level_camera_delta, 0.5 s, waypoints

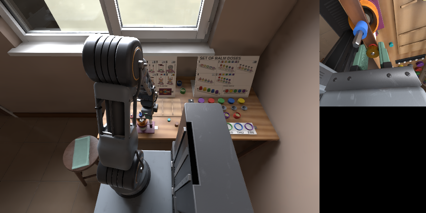R -57 653 412, 0 100 0, 19 0 98, 27. Base. Head -89 54. Camera 1547, 0 81 58, 100 0 0

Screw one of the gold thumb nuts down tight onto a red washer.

R500499500500627500490 B500500500
